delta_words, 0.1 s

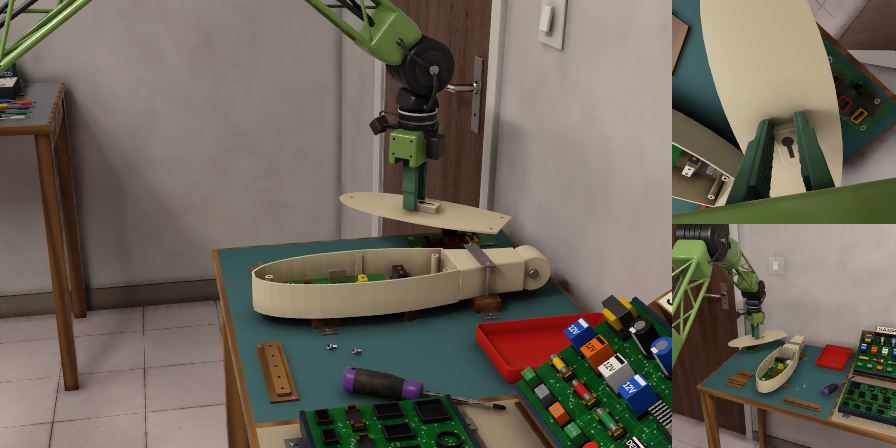R 131 523 1437, -1 100 1, 47 0 88, 23. Base. Camera 1414, 0 36 93, 100 0 0

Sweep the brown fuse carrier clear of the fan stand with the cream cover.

R left 11 up 6 away 11 cw 13 close 23 B500500500
